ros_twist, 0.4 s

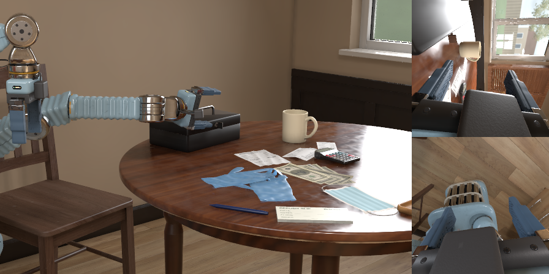R 425 -203 172, 0 0 -100, 0 -100 0, 94. L 799 288 139, 66 74 -12, 24 -6 97, 90. Camera 907 -1583 508, -6 97 -24, 100 7 1

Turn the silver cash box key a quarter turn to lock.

right_twist: {linear: {x: 0.000, y: 0.000, z: 0.000}, angular: {x: 0.00, y: 0.00, z: 0.00}}
right_gripper: {position: 0.094}
left_twist: {linear: {x: -0.010, y: -0.023, z: 0.018}, angular: {x: 0.07, y: 0.07, z: -0.02}}
left_gripper: {position: 0.090}
